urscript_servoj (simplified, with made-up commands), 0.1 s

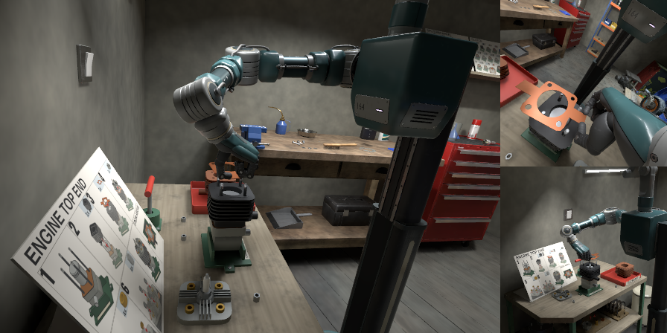R joints 86 7 -103 74 -62 104 63, 434 28 1025, -1 -19 -98, -99 -15 4, 7, tips 18 30 107, 18 61 108, 6 43 69, -10 41 61, -21 40 55. Torso joints 820. Base. Camera 574 645 1265, -26 -92 -30, -97 23 12
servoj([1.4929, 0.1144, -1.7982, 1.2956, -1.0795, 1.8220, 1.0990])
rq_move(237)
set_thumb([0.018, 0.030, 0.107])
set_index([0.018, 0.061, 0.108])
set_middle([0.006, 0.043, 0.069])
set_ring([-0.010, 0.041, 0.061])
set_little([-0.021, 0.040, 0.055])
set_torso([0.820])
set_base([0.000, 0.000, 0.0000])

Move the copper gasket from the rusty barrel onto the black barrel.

servoj([1.5668, 0.0560, -1.9392, 1.2294, -0.9212, 1.6986, 1.1101])
rq_move(255)
set_thumb([0.018, 0.034, 0.104])
set_index([0.019, 0.056, 0.106])
set_torso([0.817])
set_base([0.000, 0.000, 0.0002])
